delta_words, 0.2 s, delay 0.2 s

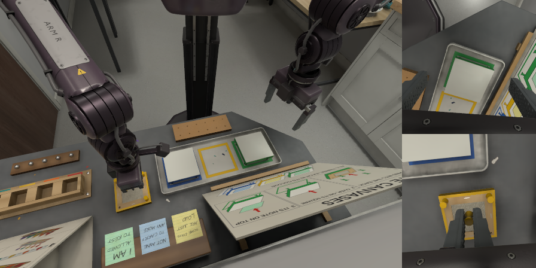R -159 534 207, 0 100 0, 26 0 -96, 10. L 247 445 385, 0 100 0, 51 0 -86, 110. Base. Camera 1415, 2 83 56, 100 -2 0

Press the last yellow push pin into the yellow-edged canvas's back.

R left 55 down 24 near 52 tipaway 0 close 10 L right 0 B500500500
